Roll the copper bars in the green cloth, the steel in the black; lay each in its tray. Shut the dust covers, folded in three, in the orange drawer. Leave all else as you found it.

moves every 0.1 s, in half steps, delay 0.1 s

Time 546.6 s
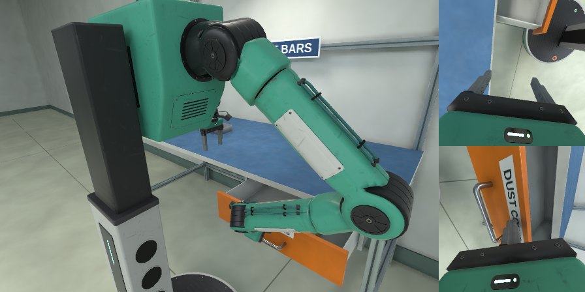C521 R538646430552565555545424547000e565562342 L485599519500600499431500427090e404533562

R526498524
R527498526
R526498524
R525498522e511500519
R525498522e511500519
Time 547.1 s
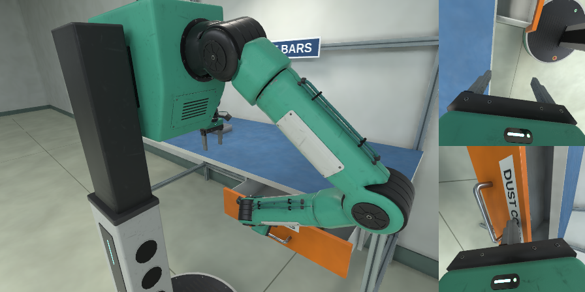C521 R545646437552565555544424547000e567562346 L485599519500600499431500427090e404533562

R525498522e509500516
R526498524e507500517
R527498526e507500517
R526498524e507500517
R525498522
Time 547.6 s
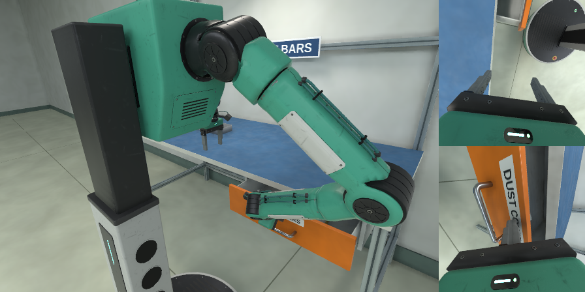C521 R551646444552565556544424547000e570561350 L485599519500600499431500427090e404533562

R526498524
R527498526
R526498524
R525498522
R522498522
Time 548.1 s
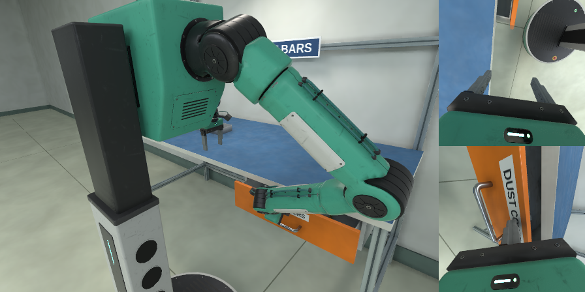C521 R558646451552565556544424547000e572561353 L485599519500600499431500427090e404533562

R520498518
R515498514502502499500
R513498511
hold
hold
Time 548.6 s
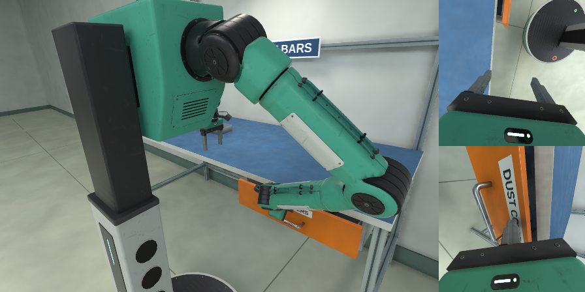C521 R562646455553564555545423546000e572562355 L485599519500600499431500427090e404533562

R500498500
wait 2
R504498502
R505498504
R506498506
R506498506
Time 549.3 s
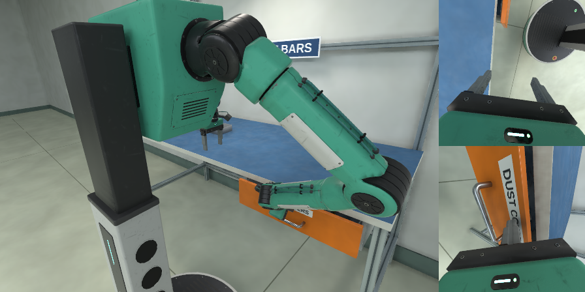C521 R563646456553564555545423546000e572562356 L485599519500600499431500427090e404533562

R506498506e508496509
R505498504
R505498504
R505498504
R506498506
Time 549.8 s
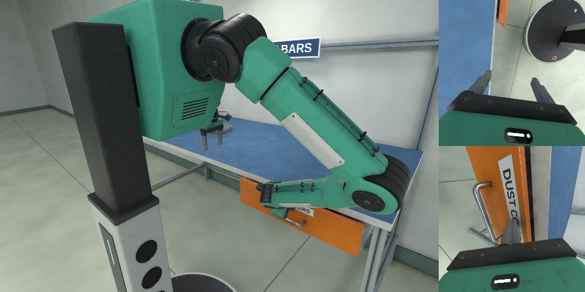C521 R564646457553564555544423546000e573561357 L485599519500600499431500427090e404532562

R506498506
R505498504
R505498504
R505498504
R506498506
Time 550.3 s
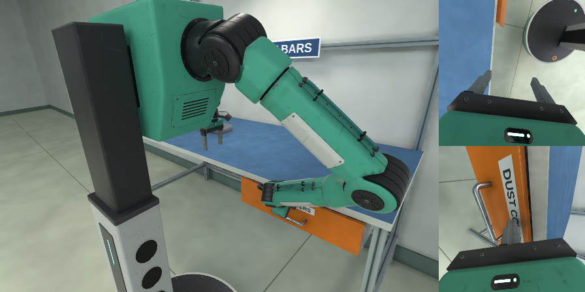C521 R566646459553564555545423546000e574561358 L485599519500600499431500427090e404533562

R506498506
R506498506
R505498504
R505498504
R505498504
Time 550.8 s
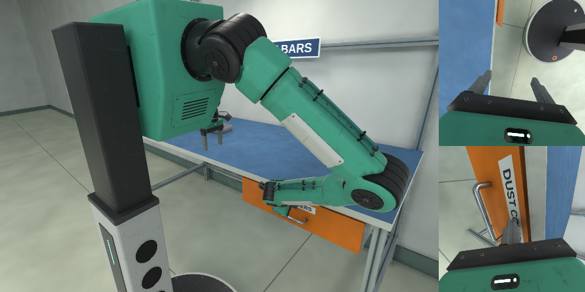C521 R567646460553564555544423546000e574561359 L485599519500600499431500427090e404532562

R506498506
R506498506
R506498506
R505498504
R509498507
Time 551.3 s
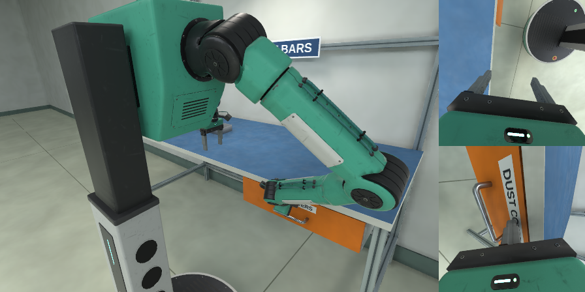C521 R568646461553564555544423546000e574561360 L485599519500600500431500427090e404532562

R510498508
R500500500500500500500
hold
R500498500
hold
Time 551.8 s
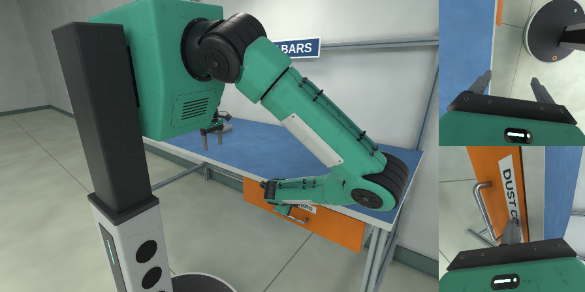C521 R568646461553565555545424547000e574561360 L485599519500600499431500427090e404533562

hold
hold
R491496489501500497500
R481492479
R469490467
R465486460500500500514
